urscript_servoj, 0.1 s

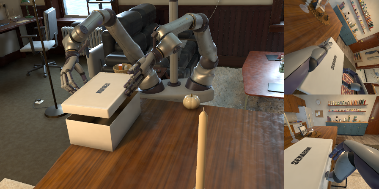R joints 22 12 81 19 33 -2, 553 -470 173, 36 46 -81, 86 -50 10, 48, tips 13 19 136, 25 84 138, 5 84 138, -15 85 134. L joints -44 47 64 23 21 67, 551 -293 242, -12 -98 -15, -88 4 46, 34, tips 61 -114 82, 33 -159 106, 6 -171 110, -22 -160 107. Camera 1652 -206 658, -90 0 -44, 2 100 -6
servoj([0.3834, 0.2175, 1.4172, 0.3279, 0.5842, -0.0361]) # right
rq_move(138) # right
set_thumb([0.013, 0.019, 0.136]) # right
set_index([0.025, 0.084, 0.138]) # right
set_middle([0.005, 0.084, 0.138]) # right
set_ring([-0.015, 0.085, 0.134]) # right
servoj([-0.7698, 0.8220, 1.1167, 0.3942, 0.3744, 1.1756]) # left
rq_move(173) # left
set_thumb([0.061, -0.114, 0.082]) # left
set_index([0.033, -0.159, 0.106]) # left
set_middle([0.006, -0.171, 0.110]) # left
set_ring([-0.022, -0.160, 0.107]) # left

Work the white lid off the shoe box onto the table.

servoj([0.3644, 0.2190, 1.4245, 0.3152, 0.5835, -0.0197]) # right
set_thumb([0.019, 0.018, 0.137]) # right
set_index([0.026, 0.082, 0.138]) # right
servoj([-0.7544, 0.8424, 1.0671, 0.5205, 0.4320, 1.0622]) # left
rq_move(208) # left
set_index([0.034, -0.158, 0.106]) # left
set_middle([0.005, -0.157, 0.124]) # left
set_ring([-0.021, -0.153, 0.115]) # left
